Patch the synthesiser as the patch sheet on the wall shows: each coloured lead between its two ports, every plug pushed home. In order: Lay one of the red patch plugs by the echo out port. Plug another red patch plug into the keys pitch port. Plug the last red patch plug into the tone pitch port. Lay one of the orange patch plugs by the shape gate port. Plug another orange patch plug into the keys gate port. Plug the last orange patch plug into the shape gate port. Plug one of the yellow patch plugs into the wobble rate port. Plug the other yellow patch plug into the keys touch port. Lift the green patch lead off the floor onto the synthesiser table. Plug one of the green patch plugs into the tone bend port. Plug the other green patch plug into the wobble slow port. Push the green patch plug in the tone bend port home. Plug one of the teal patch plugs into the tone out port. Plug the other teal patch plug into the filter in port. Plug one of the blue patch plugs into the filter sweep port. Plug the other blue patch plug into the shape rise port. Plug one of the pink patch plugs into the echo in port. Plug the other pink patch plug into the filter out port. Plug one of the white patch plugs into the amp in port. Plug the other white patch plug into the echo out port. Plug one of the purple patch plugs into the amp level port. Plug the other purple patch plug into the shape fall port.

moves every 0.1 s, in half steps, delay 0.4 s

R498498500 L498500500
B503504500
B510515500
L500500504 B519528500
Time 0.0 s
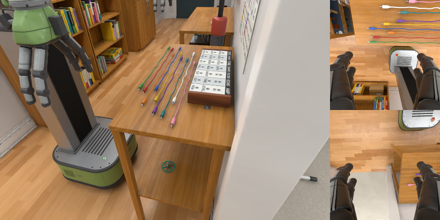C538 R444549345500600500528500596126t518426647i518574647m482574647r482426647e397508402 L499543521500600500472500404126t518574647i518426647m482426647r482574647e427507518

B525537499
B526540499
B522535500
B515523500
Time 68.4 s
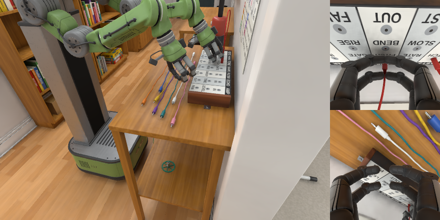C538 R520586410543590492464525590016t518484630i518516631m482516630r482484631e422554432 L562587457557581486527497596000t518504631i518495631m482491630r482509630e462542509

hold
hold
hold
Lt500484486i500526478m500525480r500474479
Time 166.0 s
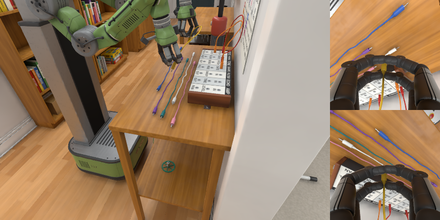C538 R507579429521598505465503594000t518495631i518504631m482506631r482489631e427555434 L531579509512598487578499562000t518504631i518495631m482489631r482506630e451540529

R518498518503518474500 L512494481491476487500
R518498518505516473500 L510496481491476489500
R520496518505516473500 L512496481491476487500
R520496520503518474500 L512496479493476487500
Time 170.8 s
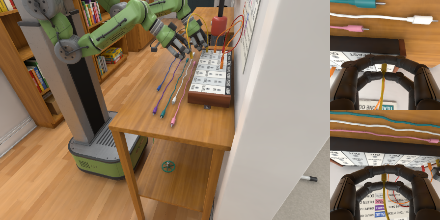C538 R524575443576564492511500599000t518495631i518504631m482506631r482489631e406563439 L551588492555581481528504596000t518504631i518495631m482488631r482507629e444550527

hold
hold
hold
Lt500482485i500528476m500529477
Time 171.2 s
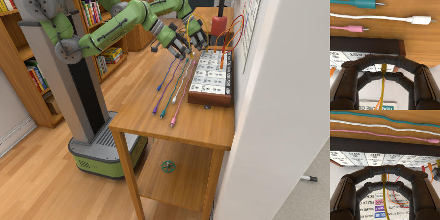C538 R525575443576565492511500599000t518495631i518504631m482506631r482489631e406563439 L551588492554582481528504596000t518504631i518495631m482489631r482506630e445549527

Lt500488490i500521484m500523484r500480485
Lt500501497i500504495m500508494r500496495
Lt500511501i500490500m500497499r500508500
Lt500510501i500488500m500495499r500510500
Lt500508501m500493500r500511501
Li500495501m500496501r500505501
hold
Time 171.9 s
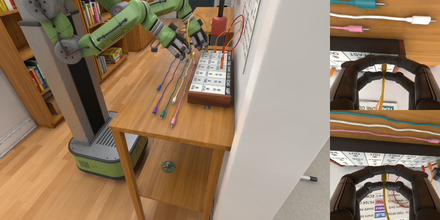C538 R524575443576564492511500599000t518495631i518504631m482506631r482489631e406563439 L551588492554582481528504596000t518507630i518495630m482489631r482507630e445549527

L498496500
L494490501m500501500r500499500
R500500502 L488482503
R508498521500502504500 L477474507
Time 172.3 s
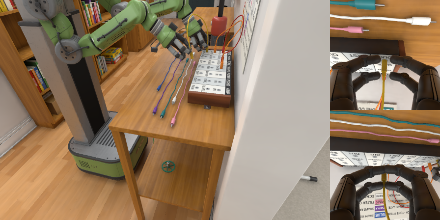C538 R525575443576564492511500599000t518495631i518504631m482506631r482489631e406563439 L551589492553583481528504596016t518516631i518484631m482483630r482517630e445549527

R517496546501506510500 L469468513
R528496569504510516500 L475466525498500496500
R535496585504510520500 L486468540495500494500
R540496592505512524500 L508478555491500491500
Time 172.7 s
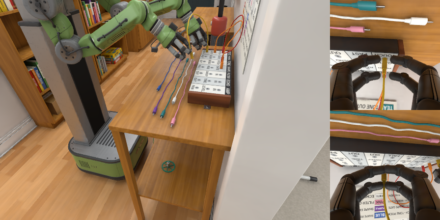C538 R525576443576565491511500599000t518495631i518504631m482506631r482489631e406563439 L549586492553582481528504596016t518516631i518484631m482484631r482516630e444549527

R542496592505512524500 L529486567489500489500
R544494586504510522500 L542492576487500487500
R544496574504510520500 L547492577486500485500
R548498549504508514500 L546494575488500485500
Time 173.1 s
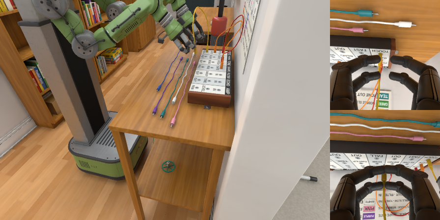C538 R531575459567574488518500598000t518495631i518504631m482506631r482489631e420561444 L545579499556580479528505596016t518516631i518484631m482484631r482516630e438549530

R551500527503504508500 L544494572488500485500
R555502502502502504500 L537494560491500487500
R559502486 L529494545493500489500
R560506479 L515496525
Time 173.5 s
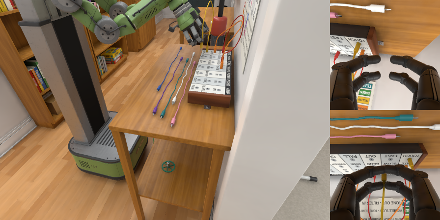C538 R542575476553583485527501596000t518495631i518504631m482506631r482489631e440551455 L555577515563572471529512595016t518516631i518484631m482484631r482516630e440550532

R558506478
R550508480
R540510484
R525514489
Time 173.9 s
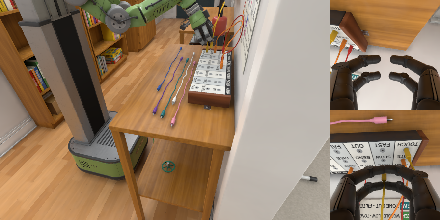C538 R554576477550585484528501596000t518495631i518504631m482506631r482489631e452542459 L563576527568565466531516594016t518516631i518484631m482484631r482516630e445550536

R513514493
R505508493
hold
hold
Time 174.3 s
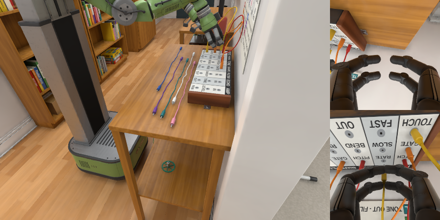C538 R565579474550585485528501596000t518495631i518504631m482506631r482489631e460534459 L563576527569565467531516594016t518516631i518484631m482484631r482516630e445550536

hold
hold
hold
R498496498 L498498498
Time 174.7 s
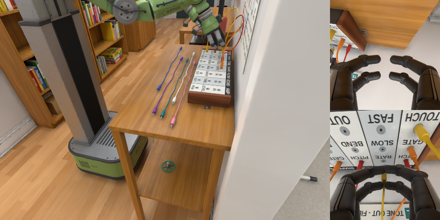C538 R566581473550585485528500596000t518495631i518504631m482506631r482489631e461533458 L563576527569565467531516594016t518516631i518484631m482484631r482516630e445550536

L498498496
hold
hold
hold
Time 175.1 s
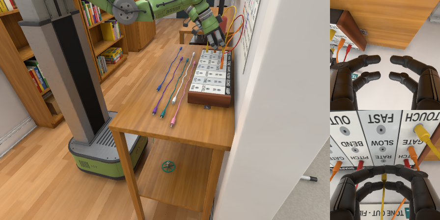C538 R566581473551585485528500596000t518495631i518504631m482506631r482489631e461533458 L563576527569565467531516594016t518516631i518484631m482484631r482516630e445550536

hold
hold
R498502496498500496500
R496506496495500490500
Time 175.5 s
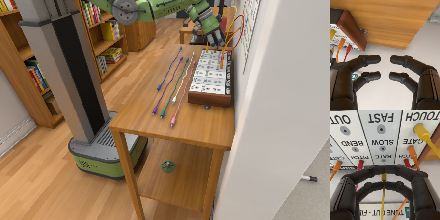C538 R566580473551585485528500596000t518495631i518504631m482506631r482489631e461533458 L563576527569565467531516594016t518516631i518484631m482484631r482516630e445550536

R496508498495498489500
R496506498497498490500
R496506498497500494500
R498508498
R498510498
